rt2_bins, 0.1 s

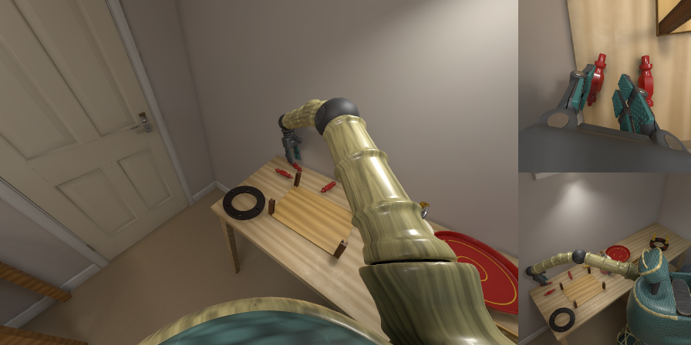R 962 -343 82, -22 -25 -94, -36 92 -16, 42. Base. Head -8 40. Camera 135 -13 700, 76 -11 -64, -14 -99 0

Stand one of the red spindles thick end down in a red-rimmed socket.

0 128 128 128 128 128 128 160 128 128 128 128 128
